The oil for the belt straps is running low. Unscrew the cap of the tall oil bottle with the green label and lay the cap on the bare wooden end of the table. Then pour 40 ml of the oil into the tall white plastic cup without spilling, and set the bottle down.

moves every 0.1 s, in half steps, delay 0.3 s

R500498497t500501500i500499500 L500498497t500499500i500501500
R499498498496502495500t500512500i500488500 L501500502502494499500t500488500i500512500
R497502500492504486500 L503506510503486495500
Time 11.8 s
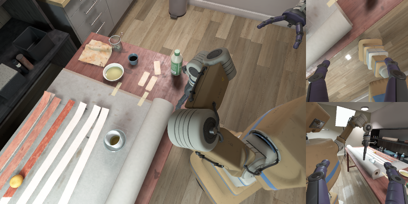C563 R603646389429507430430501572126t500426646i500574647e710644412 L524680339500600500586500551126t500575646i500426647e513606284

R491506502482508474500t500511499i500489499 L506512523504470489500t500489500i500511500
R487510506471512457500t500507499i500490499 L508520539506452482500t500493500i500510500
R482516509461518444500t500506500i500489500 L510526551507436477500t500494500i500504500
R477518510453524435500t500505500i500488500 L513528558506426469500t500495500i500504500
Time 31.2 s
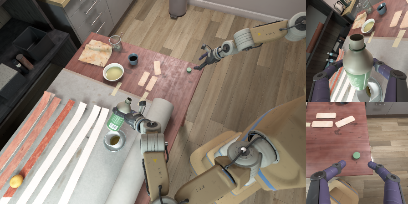C563 R543729421450582527547500588052t500466646i500534647e630651402 L447699335437551559571568516059t500541646i500465646e496659239

L457528427476478509500e497508502
L461534432476478509500
L467536439479480509500
L472538446481482508500
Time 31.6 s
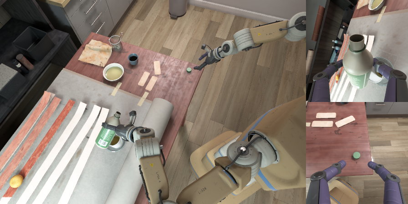C563 R543729421450582527547500588052t500466646i500534647e630651402 L435703319427555540565575516059t500541646i500465646e498657236

L478532456485486507500
L484528464488490504500
L490518475492492503500
L498510484494494502500
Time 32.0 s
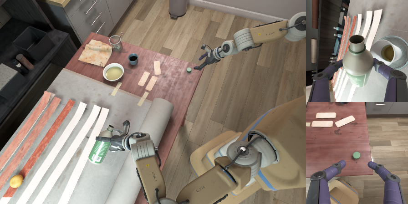C563 R543729421450582526547500588052t500466646i500534647e630651402 L427712306420556522559580513059t500541646i500465646e498659237

hold
L503496498
hold
hold
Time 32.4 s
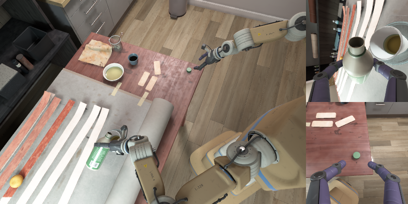C563 R543729421450582527547500588052t500466646i500534647e630651402 L425717301418555514557581512059t500541646i500465646e497659238

L499494498499502506500
L494494499499504511500
L492494496494506515500
L492494496489506519500
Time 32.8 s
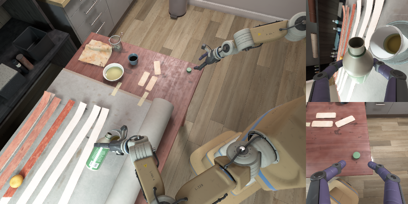C563 R543729421450582527547500588052t500466646i500534647e630651402 L425717301418555515557582512059t500541646i500465646e497660238

L493500498487506523500
L494502499486506524500
L496502498483504524500
L497502500483504524500t500474494i500536488
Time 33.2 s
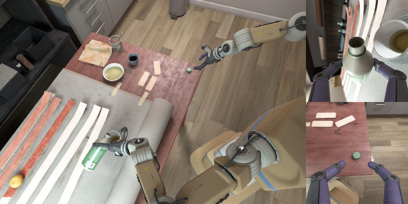C563 R543729421450582527547500588052t500466646i500534647e630651402 L422716301413546515548588505059t500541646i500465646e498659237

L497504500485502522500
L497502500486502521500
L499498498490502516500
L502496499494502512500
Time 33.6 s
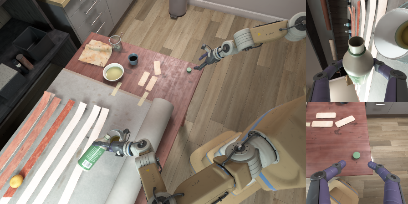C563 R543729421450582526547500588052t500466646i500534647e630651402 L420718301407534513533594494059t500541646i500465646e496661239

hold
hold
L503494500
hold
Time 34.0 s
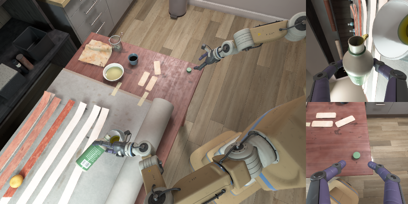C563 R543729421450582526547500588052t500466646i500534647e630651402 L419719301404526513524596487059t500541646i500465646e495665242

hold
hold
hold
hold
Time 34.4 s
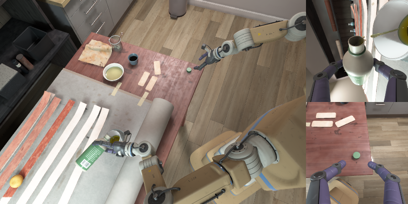C563 R543729421450582527547500588052t500466646i500534647e630651402 L419719301404525513524596488059t500541646i500465646e494666242

hold
hold
hold
hold
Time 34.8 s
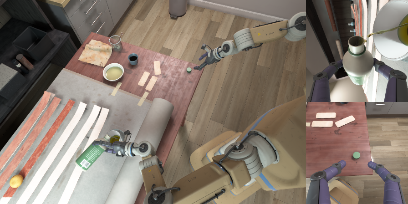C563 R543729421450582527547500588052t500466646i500534647e630651402 L419719301404525513524596488059t500541646i500465646e494666242

hold
hold
hold
hold
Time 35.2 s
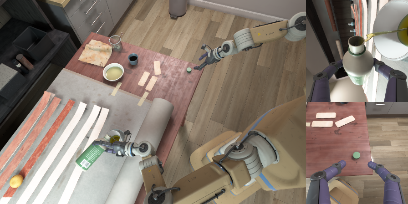C563 R543729421450582527547500588052t500466646i500534647e630651402 L419719301404525513524596488059t500541646i500465646e494666242

hold
hold
hold
L503496498497500502500
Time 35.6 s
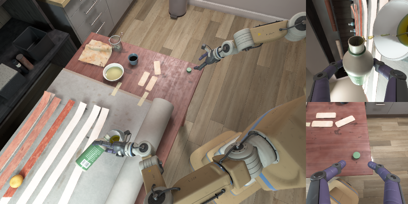C563 R543729421450582527547500588052t500466646i500534647e630651402 L419719301404525513524596488059t500541646i500465646e494666242

L503496498495500504500
hold
L504494499
hold
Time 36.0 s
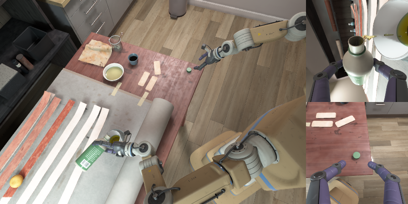C563 R543729421450582527547500588052t500466646i500534647e630651402 L419719300404525512523596487059t500541646i500465646e494666242

hold
hold
hold
hold
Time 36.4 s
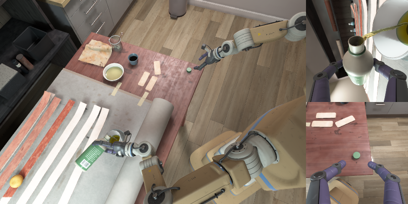C563 R543729421450582527547500588052t500466646i500534647e630651402 L419719300404524512523596486059t500541646i500465646e494666242

hold
hold
hold
hold
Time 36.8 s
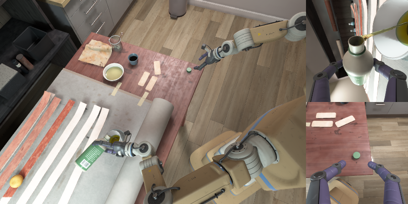C563 R543729421450582527547500588052t500466646i500534647e630651402 L419719300404524512523596486059t500541646i500465646e494666242

hold
hold
hold
hold
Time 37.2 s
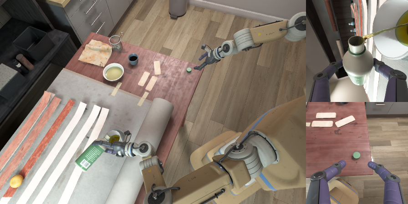C563 R543729421450582527547500588052t500466646i500534647e630651402 L419719300404524512523596486059t500541646i500465646e494666242

hold
hold
hold
hold
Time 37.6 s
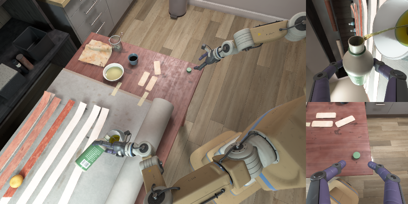C563 R543729421450582527547500588052t500466646i500534647e630651402 L419719300404524512523596486059t500541646i500465646e494666242

hold
hold
hold
hold
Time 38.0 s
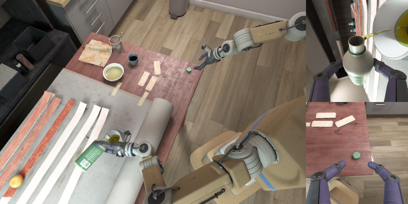C563 R543729421450582527547500588052t500466646i500534647e630651402 L419719300404524512523596486059t500541646i500465646e494666242

hold
hold
hold
L504494499500500500500
